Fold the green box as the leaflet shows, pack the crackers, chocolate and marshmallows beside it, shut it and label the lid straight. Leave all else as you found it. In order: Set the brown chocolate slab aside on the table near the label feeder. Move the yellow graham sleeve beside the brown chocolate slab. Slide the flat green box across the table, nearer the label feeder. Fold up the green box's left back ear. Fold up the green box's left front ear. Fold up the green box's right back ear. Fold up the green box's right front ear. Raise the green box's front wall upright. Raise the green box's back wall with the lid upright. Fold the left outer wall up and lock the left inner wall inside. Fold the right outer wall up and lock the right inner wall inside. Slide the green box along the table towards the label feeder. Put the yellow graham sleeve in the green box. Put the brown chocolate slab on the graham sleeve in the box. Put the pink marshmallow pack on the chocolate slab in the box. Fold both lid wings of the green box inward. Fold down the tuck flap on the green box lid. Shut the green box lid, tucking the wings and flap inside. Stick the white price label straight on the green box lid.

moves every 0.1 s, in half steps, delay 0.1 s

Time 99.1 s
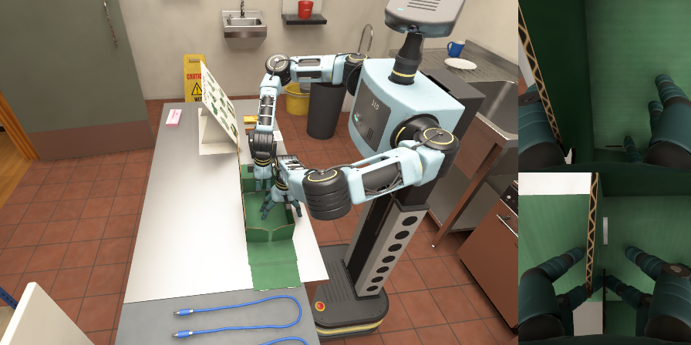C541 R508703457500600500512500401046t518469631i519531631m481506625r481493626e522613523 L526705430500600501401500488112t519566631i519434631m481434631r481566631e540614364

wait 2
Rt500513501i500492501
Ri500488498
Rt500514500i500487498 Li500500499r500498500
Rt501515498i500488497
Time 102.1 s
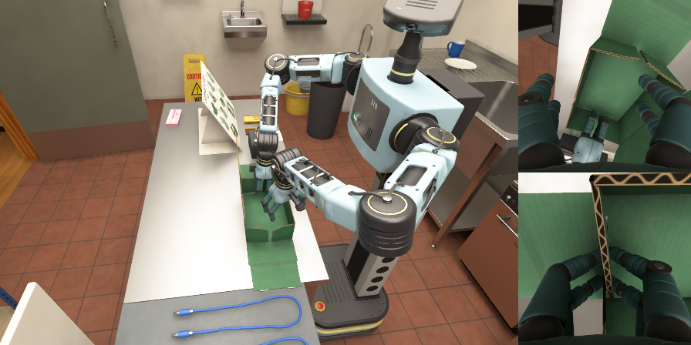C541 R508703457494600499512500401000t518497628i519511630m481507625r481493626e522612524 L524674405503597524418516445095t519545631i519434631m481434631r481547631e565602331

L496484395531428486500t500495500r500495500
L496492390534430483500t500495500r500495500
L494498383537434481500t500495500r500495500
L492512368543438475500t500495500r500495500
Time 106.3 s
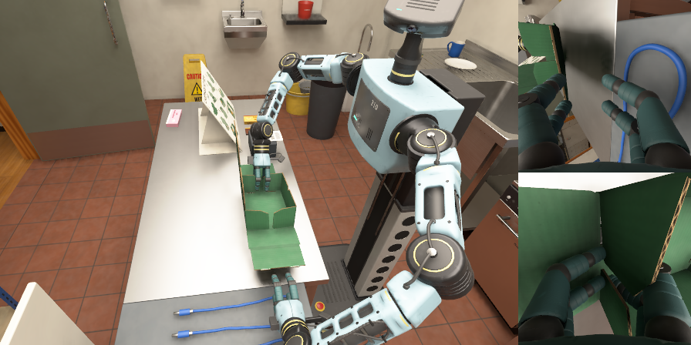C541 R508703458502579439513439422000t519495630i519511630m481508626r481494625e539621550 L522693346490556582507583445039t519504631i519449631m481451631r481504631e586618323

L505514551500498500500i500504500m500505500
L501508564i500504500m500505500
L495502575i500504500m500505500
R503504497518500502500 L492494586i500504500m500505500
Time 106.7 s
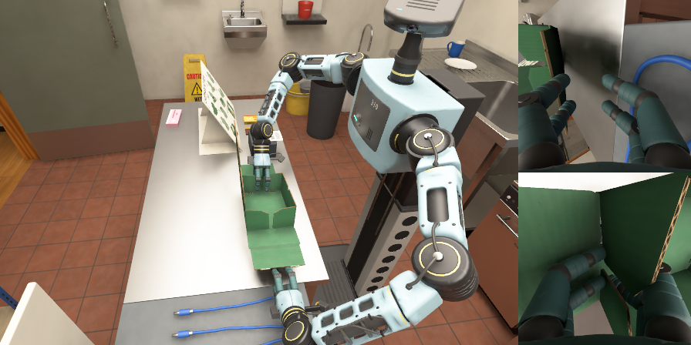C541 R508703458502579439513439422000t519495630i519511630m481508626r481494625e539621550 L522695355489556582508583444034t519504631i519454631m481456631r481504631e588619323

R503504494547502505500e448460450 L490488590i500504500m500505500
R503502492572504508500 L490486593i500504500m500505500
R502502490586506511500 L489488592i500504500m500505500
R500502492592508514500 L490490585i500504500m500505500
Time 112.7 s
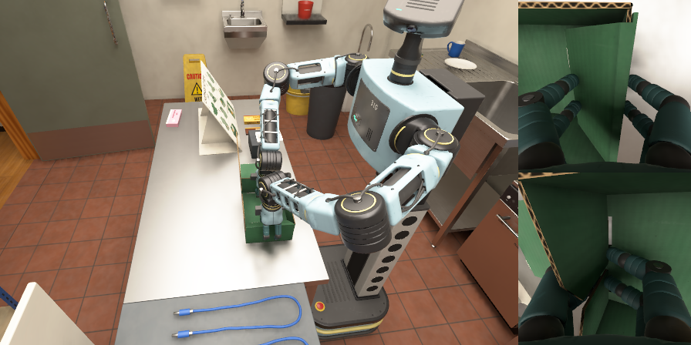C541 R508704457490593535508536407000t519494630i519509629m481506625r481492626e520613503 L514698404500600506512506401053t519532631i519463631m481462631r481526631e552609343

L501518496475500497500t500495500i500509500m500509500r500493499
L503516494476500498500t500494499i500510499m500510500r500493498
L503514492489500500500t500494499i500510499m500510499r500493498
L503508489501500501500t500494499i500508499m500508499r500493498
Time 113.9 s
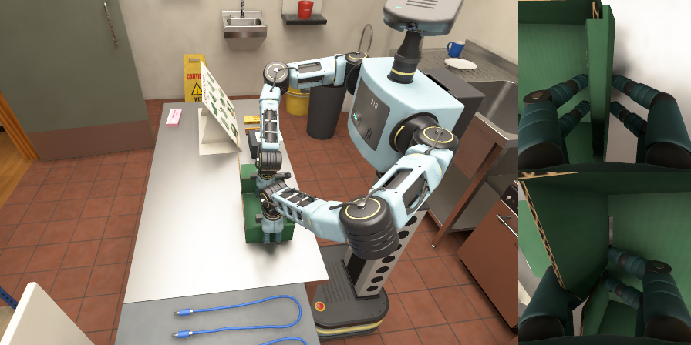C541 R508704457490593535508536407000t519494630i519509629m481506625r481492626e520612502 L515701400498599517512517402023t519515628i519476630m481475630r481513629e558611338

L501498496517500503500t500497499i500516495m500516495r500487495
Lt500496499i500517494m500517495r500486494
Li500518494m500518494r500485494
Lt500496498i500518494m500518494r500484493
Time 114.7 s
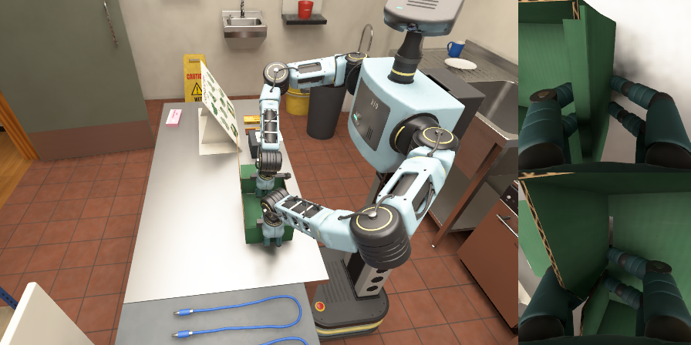C541 R508704456490593535508536407000t519494630i519509629m481506625r481492626e520612502 L515701399496597524513524404010t519511627i519485629m481484629r481510628e561612335

L501500510470502495500t500499499i500506497m500507497r500488494
L500500514455502494500t500502501i500502499m500502499r500492497e436482560
L500500517448500495500t500503501i500499500m500499500r500494498
L500502517445500495500t500503501i500498500m500498500r500495498
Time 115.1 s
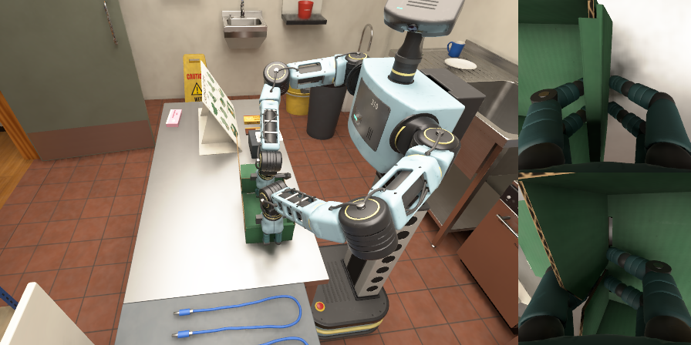C541 R508704457490593535508536407000t519494630i519509629m481506625r481492626e520612503 L515701400500600505513505401011t519513628i519485628m481485628r481510628e553610343

L500502517446500494500t500503501i500499500m500499500r500496498
L498502513460502497500t500503501i500499500m500499500r500497498
Lt500497500i500504499m500504499r500492498
Li500504500m500504500
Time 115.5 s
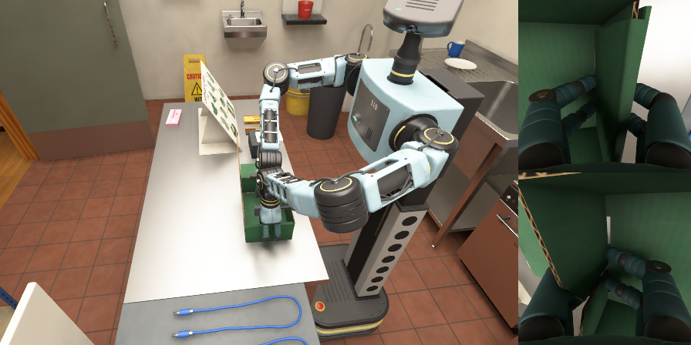C541 R508704457490593535508536407000t519494630i519509629m481506625r481492626e520613503 L514702401502598481512481403015t519515629i519484628m481484628r481511629e545609354

L501500504497500500500t500497500i500503500m500503500r500492498
hold
hold
R501500501 L501500501r500493498
hold
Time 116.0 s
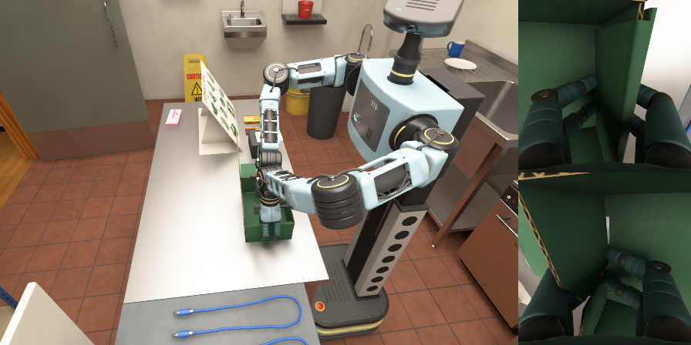C541 R508704457490593535508536407000t519494630i519509629m481506625r481492626e520612503 L514701402502598480513480403012t519513629i519485629m481484629r481511629e544609354

hold
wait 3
R501504499i500497499m500494497r500508496 L503502503
R501506499499500501500 L503504503
hold
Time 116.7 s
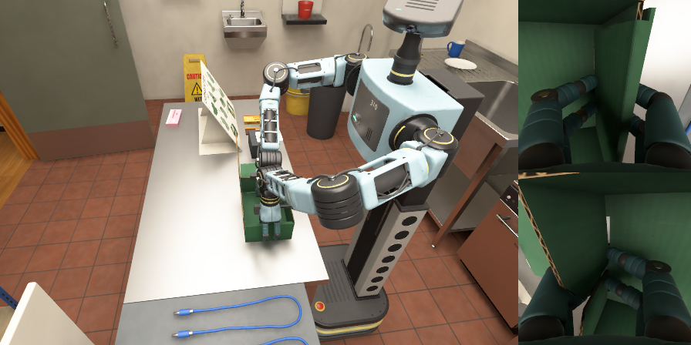C541 R508703457490593535508536407000t519494630i519509629m481506625r481491626e520612503 L514701402502598480513480403012t519513629i519485629m481484629r481511630e544609354

R501506499
Ri500498500 L503502503
Ri500499500m500497499r500505498
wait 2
Lt500494498i500510496m500510496r500484493
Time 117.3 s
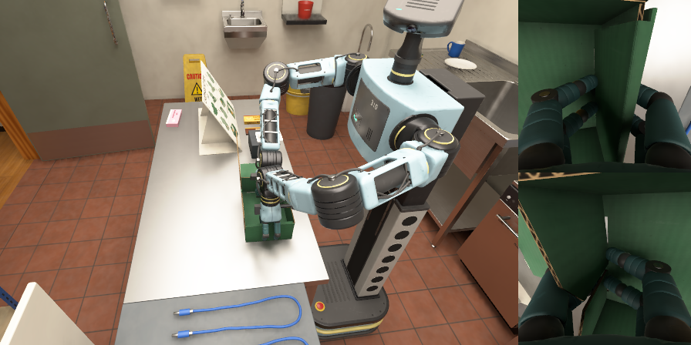C541 R508704457490593535508536407000t519494630i519509628m481506625r481491627e520613503 L515701402502598480513480403011t519513629i519485629m481485629r481511630e544609354

L501502501501502499500t500487494i500521490m500521490r500474485
L501502501514502500500t500484492i500526486m500526486r500469480
L501500501527500502500i500522488m500522488
L503500497538500505500
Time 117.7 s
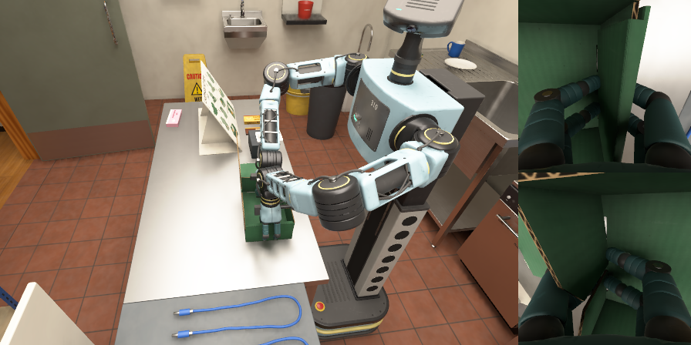C541 R508704457490593535508536407000t519494630i519509628m481506625r481490627e520613503 L515702402502599485512485402004t519509628i519489627m481489627r481508629e546609352

L501500496544500505500
L503500494544502505500
L503500494544502505500t500488494i500523487m500522487
L503500492544500505500
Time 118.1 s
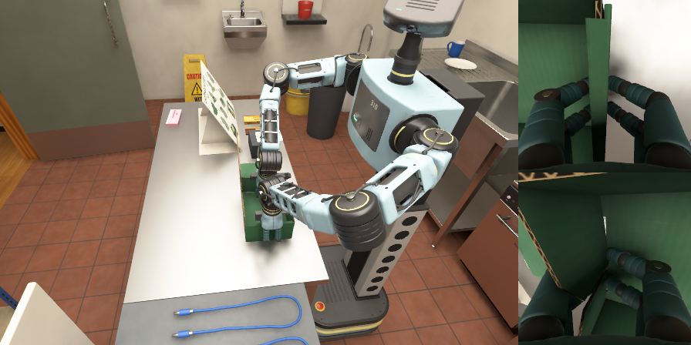C541 R508704457490593535508536407000t519493630i519509628m481506625r481490627e520613503 L515702401499600509512509401003t519508627i519488628m481488628r481507628e554611341

L504500490545500506500t500490495i500524485m500524486r500473483
L503498489545500506500
L503498489544502505500t500491496i500526484m500526485r500475484
L502498490531502503500t500492497i500527483m500527484
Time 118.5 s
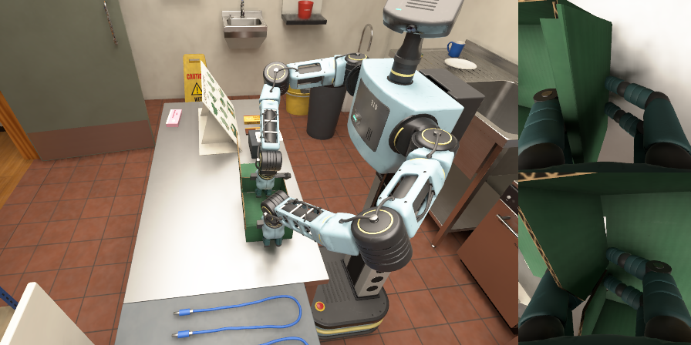C541 R508704457490593535508535407000t519494630i519509628m481506625r481490627e520613503 L515702400496594533512533406003t519506626i519487629m481486629r481506627e564614333

Lm500527483r500476485
L500496497510500502500i500526484m500526484
Ri500498500
Li500527483
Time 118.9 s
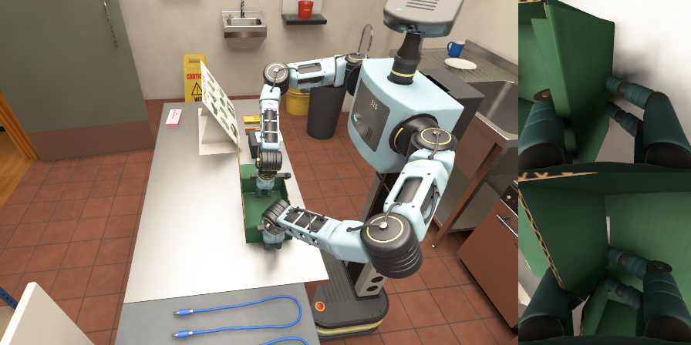C541 R508704457490593534508535407000t519494630i519509628m481506625r481491627e520613503 L515702399495593537512537408004t519507626i519487629m481487629r481506627e566615332

hold
Rm500498499r500504498 L503500503503502500500t500495498i500522487m500522487r500479488e494494503
L504502507489502497500t500497499i500519489m500519489r500482491e476488515
L504506510475502497500t500498500i500517491m500517491r500484493e461486526
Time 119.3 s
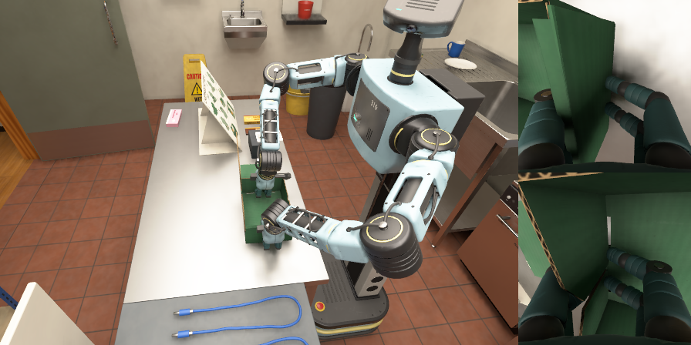C541 R508704456490593535508535407000t519494630i519509628m481506625r481490627e520613503 L515702399496594534512534407004t519507626i519487629m481487629r481506627e564613333

R501506504 L503510511466500497500t500499501i500515492m500515492r500486494
L501512513460500497500t500500501r500487495
L501516513458500494500r500488495
L501516513456502492500t500499500i500513494m500513494r500488496
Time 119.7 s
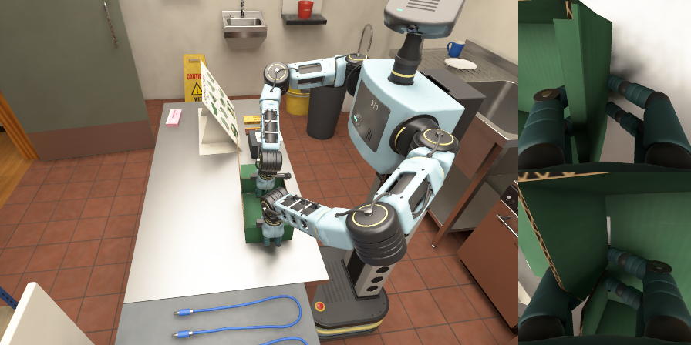C541 R508704456490593535508536407000t519494630i519509628m481506625r481490627e520613503 L515702400498599515513515402005t519509628i519488628m481488628r481507628e557611339

L500518511455502494500t500496498i500509496m500509496r500486494
L501518510455502494500i500508497
L500516508455502494500i500507498m500507498
L500514508462500495500r500485494
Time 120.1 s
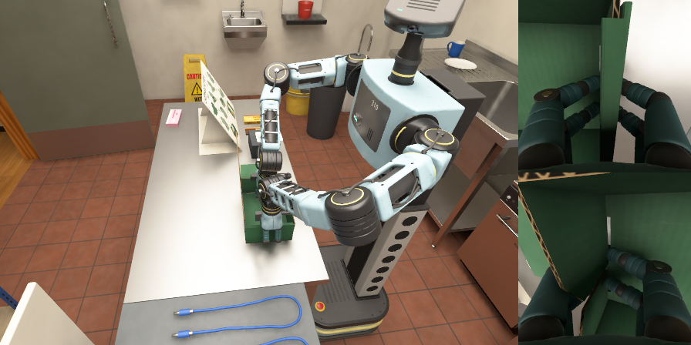C541 R508704456490593535508536407000t519494630i519509628m481506625r481490627e520613503 L515703400501600490513490401005t519510628i519490627m481489627r481509629e548610349

L501512507475500497500t500496499
Li500506498m500506498
hold
hold
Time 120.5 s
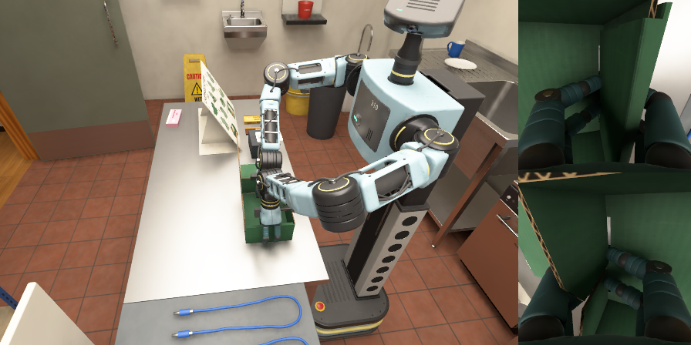C541 R508704456490593535508535407000t519494630i519509628m481506625r481490627e520613503 L515704401503598480513480403005t519512629i519491627m481490627r481510630e544611354

hold
L501506501
R501506501 L501502499
R499506487497498500500 L500502486
R495506469492498500500 L498502469t500494497i500504498m500504498r500484492
R491504442486496500500 L494502442i500506498m500506498e520488466
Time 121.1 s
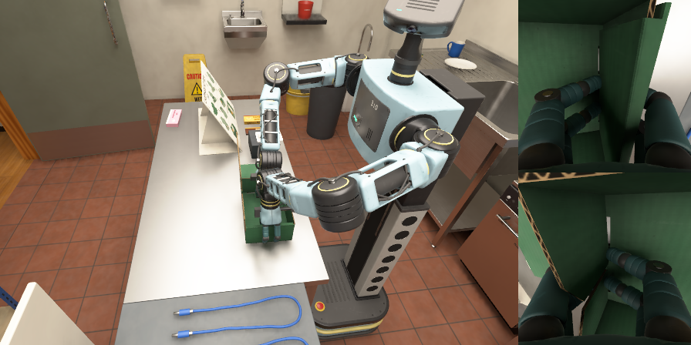C541 R508704456490594534508535407000t519494630i519508628m481506624r481490627e520613502 L515703400503598480512480403005t519511629i519489627m481489627r481509630e545610353

R487504418479496498500 L491504416500498500500t500496498e529486455
R483502397476496498500 L490504392r500486493
R483502385473496498500 L489504380i500508497
R482502384473494498500 L489504380497498500500
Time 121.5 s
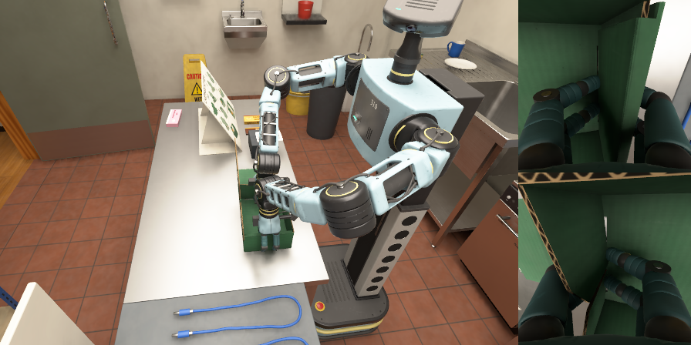C541 R506704443491597524511525404000t519494630i519509628m481506624r481490627e521616496 L513703387503598481513481403005t519510628i519489627m481488627r481509629e551608345

R484502392473494498500 L490504387497498500500
R486502411476496498500e513516459 L493504407
R490504429480498500500e512512466 L495504426497498500500
R493502456486498500500 L496504453
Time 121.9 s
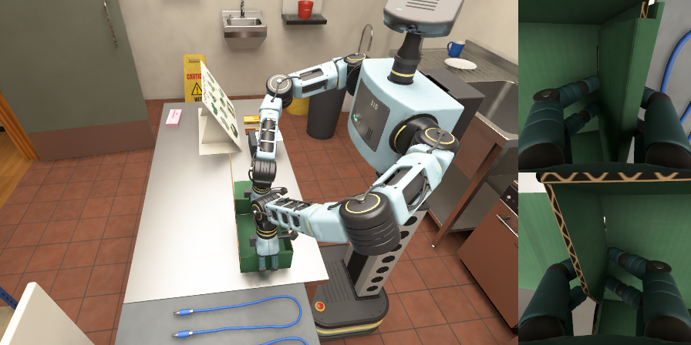C541 R504704426492599510513511402000t519495630i519510629m481506625r481491626e523619488 L511703371503598481514480403005t519510628i519489627m481488627r481509629e558607337

Ri500497499
Ri500498499
hold
Ri500497499
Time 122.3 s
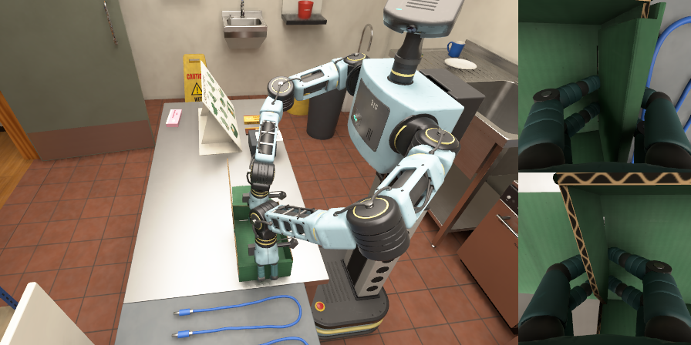C541 R503704422492600506514507401000t519495630i519511629m481507625r481491626e523619487 L511703367503598480515480403005t519510628i519489627m481488627r481509629e559607337

hold
Rt500502499i500498499m500499499r500502499 Lt500491495i500515493m500515493r500478487
Rt500499500i500499500m500499500r500500501 L503506497t500489494i500518491m500518491r500476485
R500478503499500496500t500498500i500502500m500502500r500498500 Lm500518491r500475484
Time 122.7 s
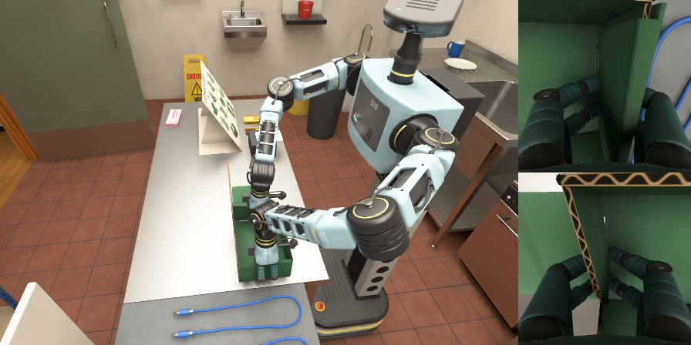C541 R503704422492600506514507401000t519494630i519511629m481507625r481491626e523619487 L511703366503598480515480403004t519510628i519490627m481489627r481509629e559607336

R499436507497502489500t500496500i500504500m500504500r500496500 L503506500
R498394510490502484500t500488500i500508500m500510502r500491501
R498370510478502486500t500488501i500506501m500511504r500489503e479444570
R498374521461500488500m500507505r500492504e482452610
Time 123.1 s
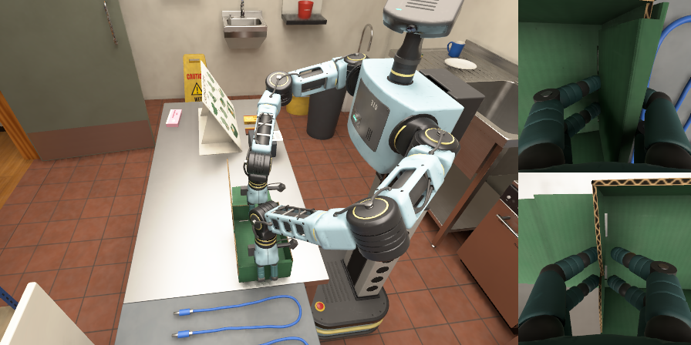C541 R503691422498600501514501401017t519484630i519517630m481515627r481483628e521613493 L511704366503598480515480403004t519510628i519490627m481489627r481509629e559607336

R495394547444500488500r500498503e492470655
R490418585432500488500i500502501m500501502
R483438626425500489500m500501501 L503506500
R481458653425500489500m500501501
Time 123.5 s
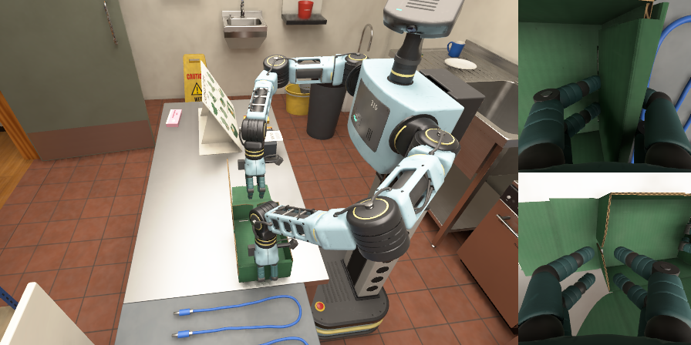C541 R501676432505595468513468406022t519481631i519519631m481519630r481480631e521611522 L511704366503598480515480403004t519510627i519490627m481489626r481509629e559608336

R478478661431500492500
R480504660438500494500 L503506500499500499500
R477530657446500494500e607536619
R477550648449500494500e592534583 L503506497508500500500
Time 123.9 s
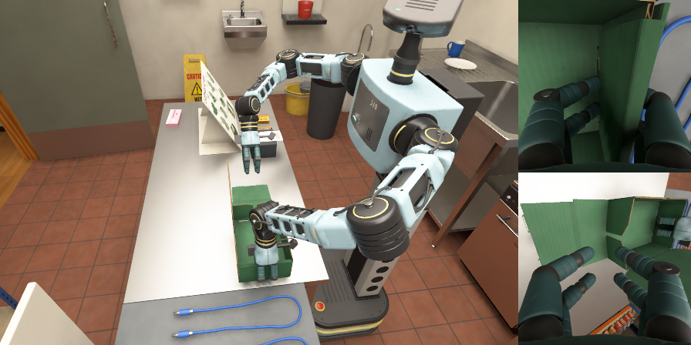C541 R498674457509577436511436424022t519481631i519520631m481519631r481481631e539617551 L511704366503598480515480403004t519510628i519490626m481489626r481509629e559608336

R477562634452500494500 L503508497524500502500
R483562609460502497500 L504508496541500505500
R488556579473502498500 L504510493551500506500
R494550554484500498500 L506510492554500506500
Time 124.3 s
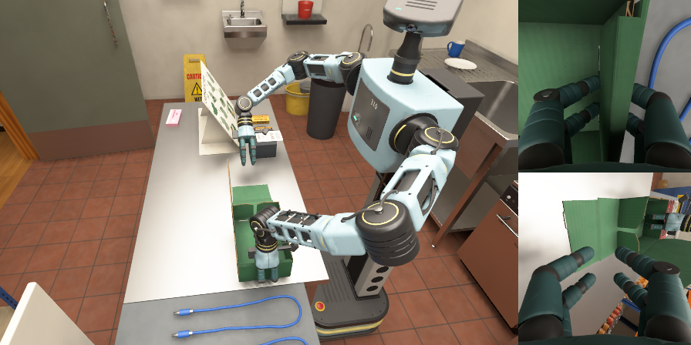C541 R495683475511559420508420441022t519481631i519520631m481519631r481481631e548623558 L511704366501600497516497401004t519509627i519490627m481489627r481508629e565608332

R497544534492500500500 L504512490554500506500
R498536521 L504512490555500508500
R498522510497500500500 L504512490555500508500t500492497i500520489m500521489r500477487
L504510490545500506500
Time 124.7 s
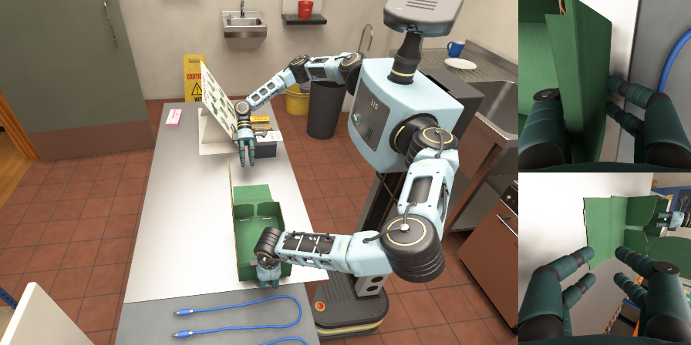C541 R494689480511556418508417445022t519481631i519520631m481519631r481481631e549626558 L511704366496596527515528405004t519507626i519488628m481487628r481506627e574612327

L503510492530500505500i500522488m500523488r500479489
hold
L501508499506502500500
hold
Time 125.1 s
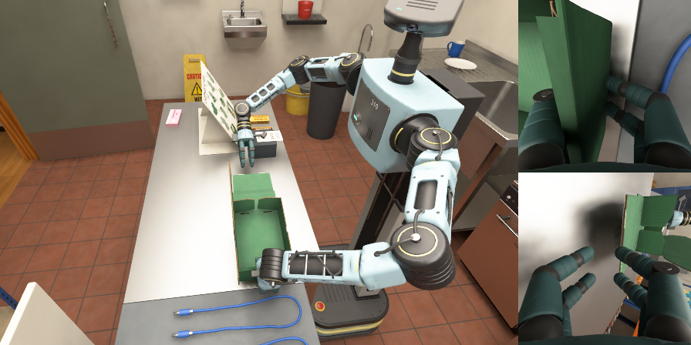C541 R494690480511556418508417445022t519481631i519520631m481519631r481481631e549626557 L511704365494592539514540409004t518507626i519488628m481486628r481506627e577614326

hold
Lt500494498i500523487m500524487r500480489
hold
hold
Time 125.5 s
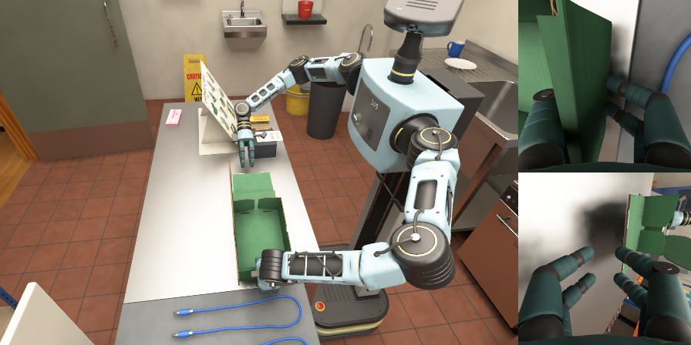C541 R494690480511556418508417445022t519481631i519520631m481519631r481481631e549626557 L511704365495592540514540410004t518507626i519488628m481487628r481506627e577614326

hold
R503498497
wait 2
Lm500524486r500481490
R500500500
hold
R501504499t500504500i500495500m500495500r500504500
R507518487 Lt500495499i500524486m500525485
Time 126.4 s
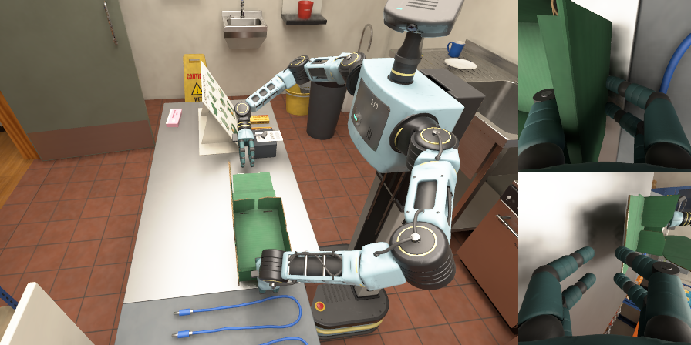C541 R494690480511556418508417445021t519482631i519519631m481518631r481481631e549626557 L511704365495592540514540410004t518507626i519488628m481487628r481506627e577614326

R512534475500502500500t500505500m500495500r500504500
R516538462t500505500i500495500m500495500r500504500
R515534452t500504500m500495500r500504500
R513520442501502501500t500505500i500495500m500495500r500504500e485510484
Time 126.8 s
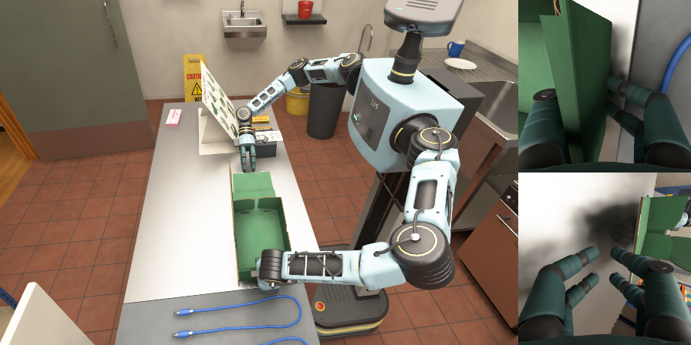C541 R496695475511556418507417445009t519488631i519513631m481512631r481486631e548629555 L511704365495592540514540409004t518508627i519488628m481487628r481506628e577614326

R512510432t500505500i500495500m500495500r500504500 L503510500496500499500e490494504
R511496428t500505500i500495500m500495500r500504500 L503510503470500495500
R509488427t500505500i500495500m500495500r500504500 L504508507441502491500r500482491
R509482429i500495500r500504500 L501508510417502489500
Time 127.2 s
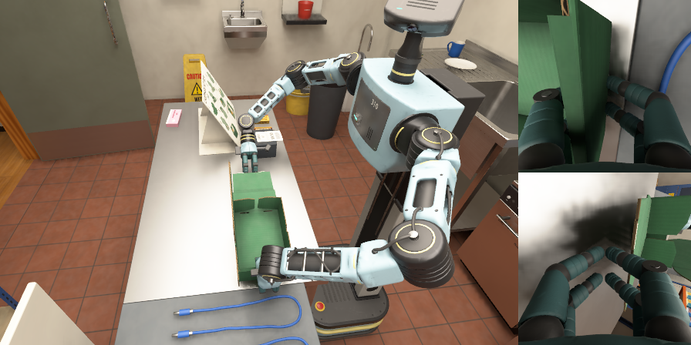C541 R498696464510556418507417444000t519493631i519507631m481507631r481491631e545630552 L511704365497596528515528405004t518508627i519489627m481488627r481507628e574611327

R509478429r500504500 L503510511404500488500
R509482429i500497499m500497499r500502499 L501512510400500489500t500489495i500517492m500518492r500476486
R509486427t500505498i500494497m500494497r500505498 L501512510404500490500e387512599
R509492429 L501512504429500493500
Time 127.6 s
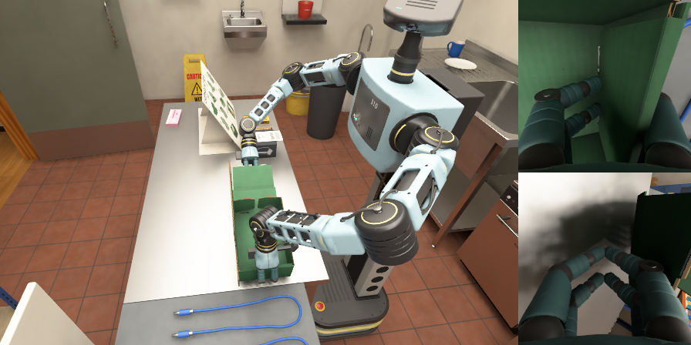C541 R499693453510556418507417444000t519494632i519507632m481505631r481492631e542631549 L511704367504597477515477404004t518511629i519491626m481490626r481509629e557608338

R508492434i500494497r500505498 L500510500
R508494453
hold
R503498492t500504498i500495498m500495498
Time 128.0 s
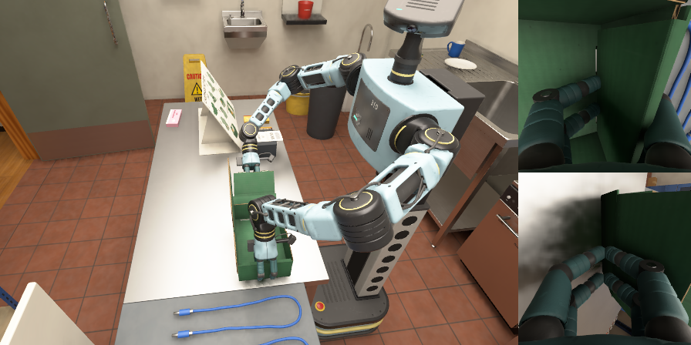C541 R500692445510556418508417444000t519494631i519507631m481505631r481492631e539632545 L511704367505594466514465407004t518510628i519490626m481489626r481508629e553609342

R500500497
hold
Rt500503498
R500500494499500499500t500500499i500498498m500498499r500501499
R502500487496502499500t500487501i500511500m500512501r500489500e494502491
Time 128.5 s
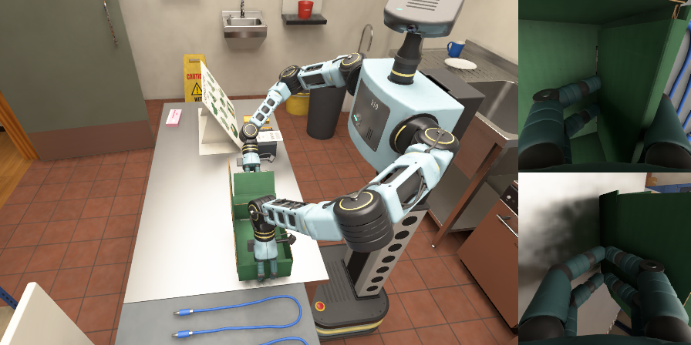C541 R500692444510556418507417445000t519494631i519507631m481505631r481492631e539632545 L511704367505594466514466407004t518510628i519490626m481489626r481508629e553609342

R504498479t500478501i500526501m500526501r500476501
R506496475494500500500t500476500i500529500m500529500r500473500
R506494472493500499500t500481499i500526499
R505494473493500499500i500519498m500514499r500490499
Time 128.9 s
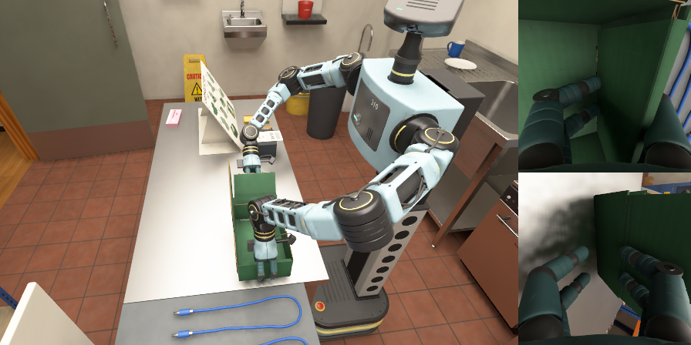C541 R501692441510553416507415447046t519468632i519531631m481531632r481467632e538633543 L511704367505594466514466407004t518510628i519490626m481489626r481508629e553609342

R505494473493500499500i500514498
R505492473492500500500m500502500r500499500
R505492473492500500500i500505499
R503492475492502500500m500499500
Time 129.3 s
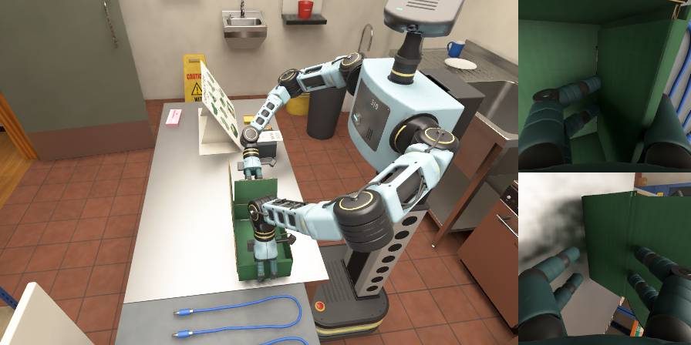C541 R502691437511549414506413451062t519464631i519542630m481537631r481464631e538635541 L511704367505594466514466407004t518510628i519490626m481489626r481508629e553609342

R503490475i500501500
R505488476i500499501
R505484476503500500500i500498501
R505482476i500497501
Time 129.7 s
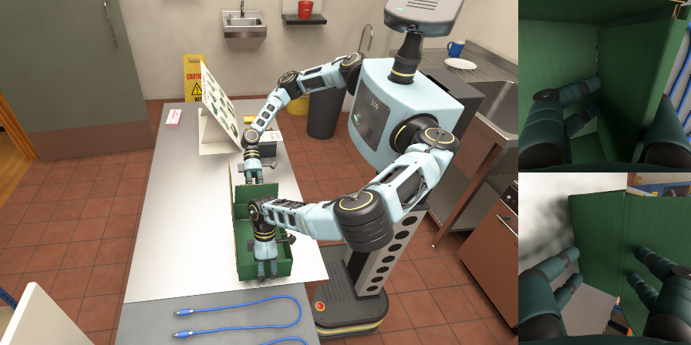C541 R502689433510547413506412453060t519464631i519540630m481537631r481464631e537636540 L511704367505594466514466407004t518510628i519490626m481489626r481508629e553609342

R502482476504500501500i500498501
R503482475504500501500i500499501
R503486472508500500500i500500501e475474483
R503486466514500500500
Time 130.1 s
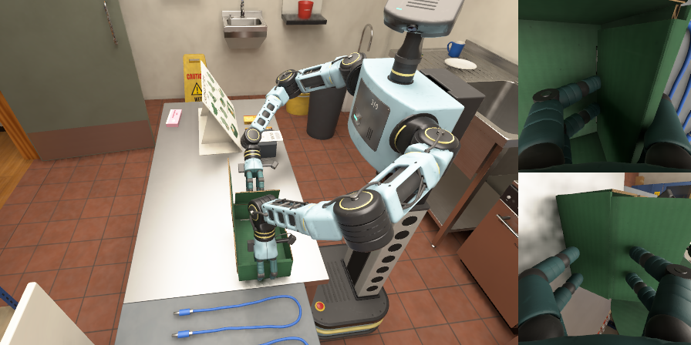C541 R503686429510550414506413451055t519464631i519535631m481535631r481464631e535633538 L511704367505594466514466407004t518510628i519490626m481489626r481508629e553609342

R506490463520500500500
R506492463524500502500
R505496468530500505500
R502500473535500505500m500501500
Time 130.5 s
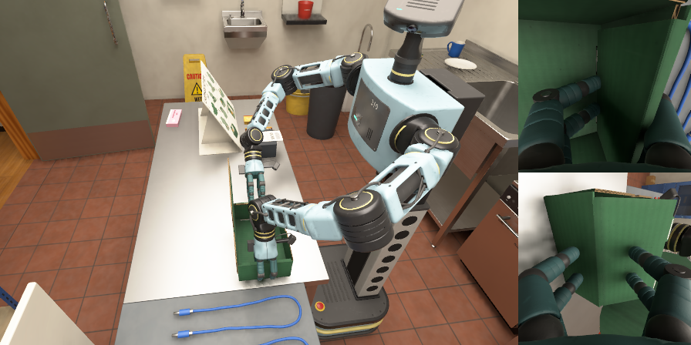C541 R504685424510559420507419441056t519464631i519536631m481535631r481464631e529626533 L511704367505594466514466407004t518510628i519490626m481489626r481508629e553609342

R502504479542500506500
R502508482547500505500m500501500e458418429
R502510484548500506500e463418419
R500514486548500506500
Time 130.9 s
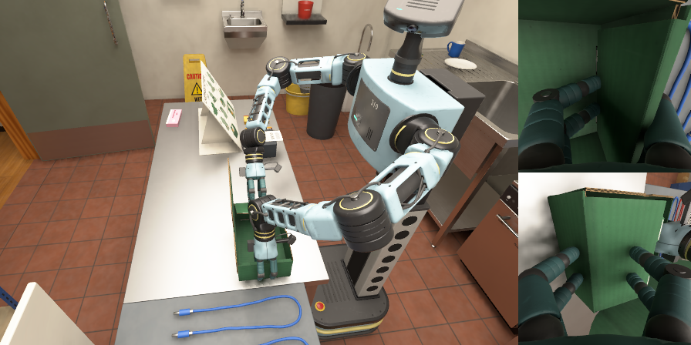C541 R504686421508576436509435424056t519464631i519536631m481536631r481464631e522613523 L511704367505594466514466407004t518510628i519490626m481489626r481508629e553609342

R499516487548500506500
R499520487548500506500
R500526489549500505500
R500536489548502506500
